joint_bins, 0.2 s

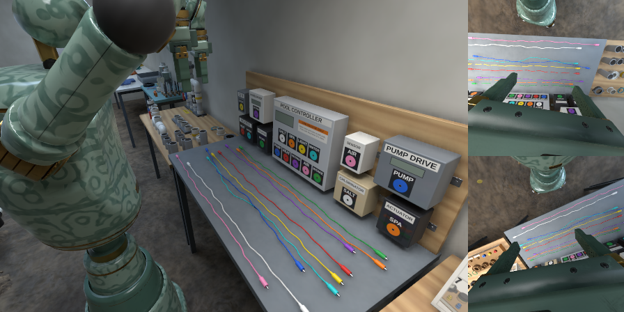R joints 134 28 -88 104 -94 125 -143, 337 -88 531, 0 0 -100, 0 100 0, 110. L joints 138 38 -111 97 162 -115 92, 433 197 486, 0 0 -100, 0 100 0, 110. Torso joints 403. Base. Camera 277 -720 655, 24 84 -48, 95 -30 -6

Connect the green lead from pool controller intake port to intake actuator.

129 128 128 127 128 129 127 255 118 126 135 129 118 127 129 255 127 128 128 128
